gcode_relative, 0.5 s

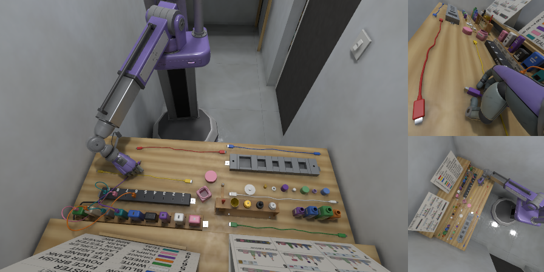R 634 -196 -3, -18 16 -97, 69 73 -1, 9, tips 17 27 104, 18 67 105, 6 36 87, -8 31 78, -18 32 70. Base. Camera 1076 106 891, -55 3 -83, 9 100 -2

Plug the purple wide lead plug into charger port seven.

G91 G1 X-0.4 Y0.3 Z-1.1 A0.0 B0.0 C0.0 S1.6
M100 (thumb) 0.0 5.2 -0.1
M100 (index) 0.2 -6.1 -0.5
